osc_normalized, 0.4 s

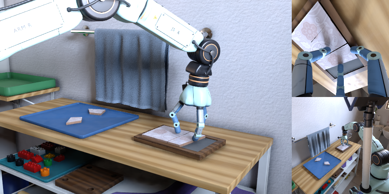R 608 -27 36, -8 8 -99, 69 -72 -11, 59, tips 0 -37 146, 33 19 147, -32 19 147. Base. Camera -7 -793 369, 50 84 -22, 86 -51 1

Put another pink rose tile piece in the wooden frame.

[-0.039, 0.138, 0.109, -0.001, -0.001, 0.056, 0.04, 0.000, -0.034, 0.000, 0.030, 0.017, 0.001, -0.025, 0.019, 0.000, 0.000, 0.000, 0.000]
